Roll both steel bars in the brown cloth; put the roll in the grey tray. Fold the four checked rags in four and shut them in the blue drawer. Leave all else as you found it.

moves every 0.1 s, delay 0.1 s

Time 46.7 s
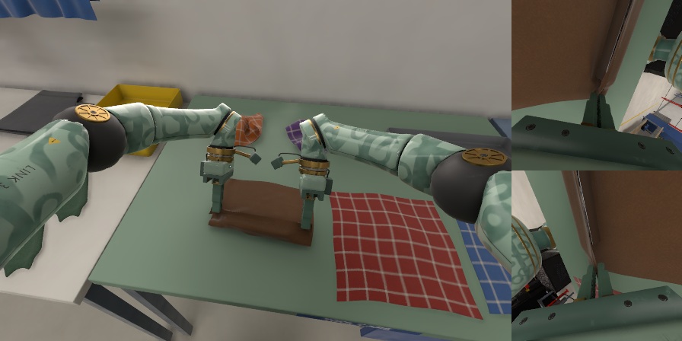C548 R532631322490579440513561578007e570561298 L477634334490579439487439422003e443557316 E508548

R501502505 L499500500
R501501505
R501501506
R500502505
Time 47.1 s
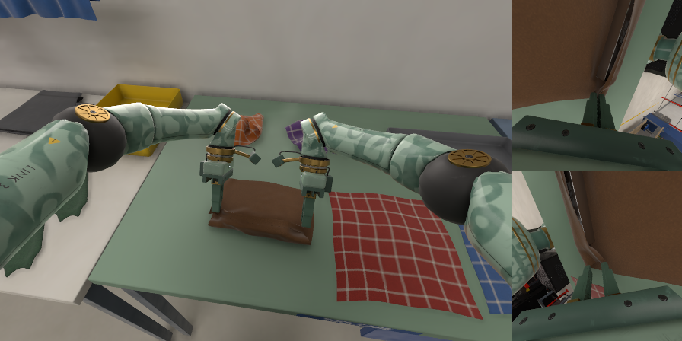C548 R532632325490579439513561578019e567561298 L476634334490579440487439422003e443557316 E508548

R500501503
hold
hold
hold
L500499502500500500515
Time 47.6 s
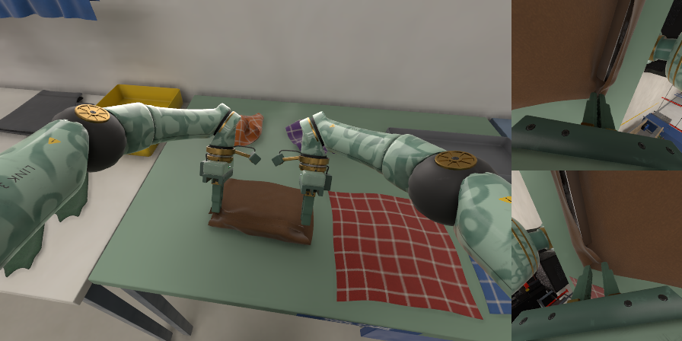C548 R532632326490579440513561578019e563562298 L476634334490579440487439422003e443557316 E508548

L501499505501500500500
L502500506502500500500
L502500506
L502500506501500500500
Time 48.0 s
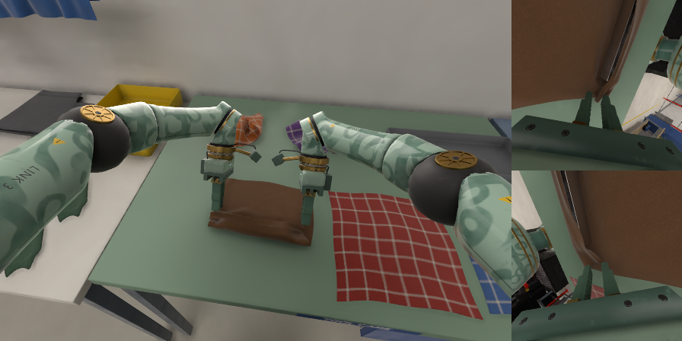C548 R532632326490579440513561578019e563562298 L477634336490580441487440421018e444557315 E508548

L501500505501499500500
L501499503
L500499501501500500500
hold
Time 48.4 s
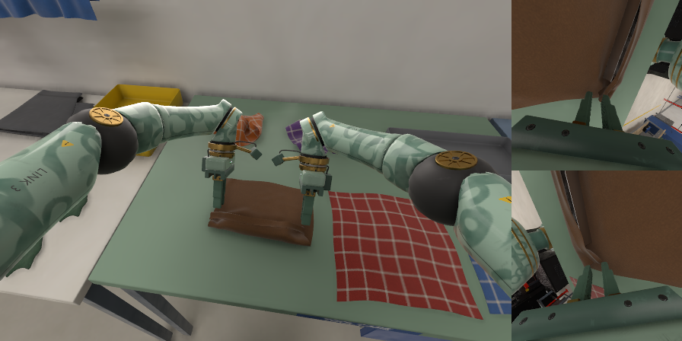C548 R532632326490579440513561578019e564562298 L478634338490580441488441421018e447558315 E508548

hold
R501497500503499499500 L500496500503500499500
R501494501507499498500 L500492501506500499500
R501489502511500498500 L500487502510500498500
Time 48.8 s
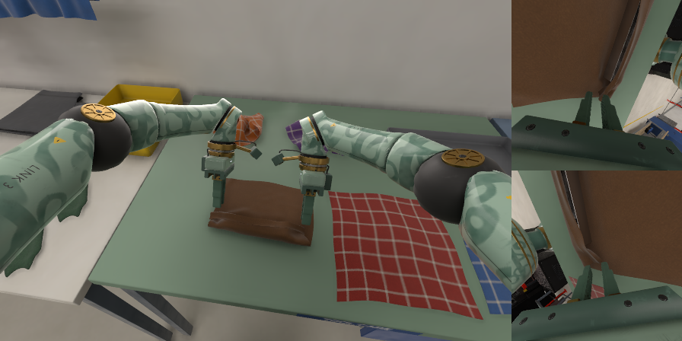C548 R533631326491581442513559580019e565561298 L477633338491582444487443419018e445557315 E508548

R501486504514500498500 L500485503512500498500
R502485505515502498500 L499484504514499498500
R503487507515503497500 L498486504514497498500
R504488507514504497500 L498487505514496498500
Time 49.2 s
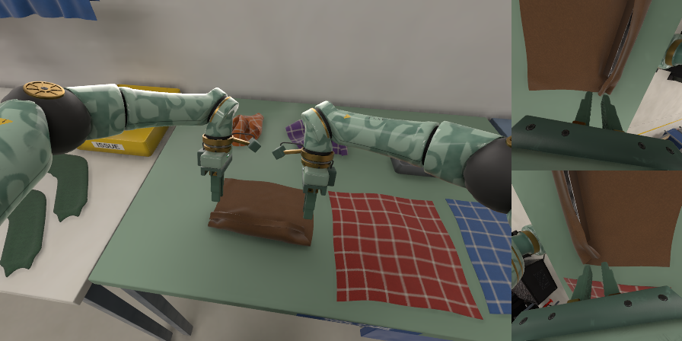C548 R533626328493591460516541590019e578555297 L477627340493592461487460409018e433549316 E508548

R505488508514505497500 L498489505514495499500
R505489508514506497500 L497489505514494499500
R505489509514506497500 L497488505514494499500
R505488510514505497500 L496487506514494499500
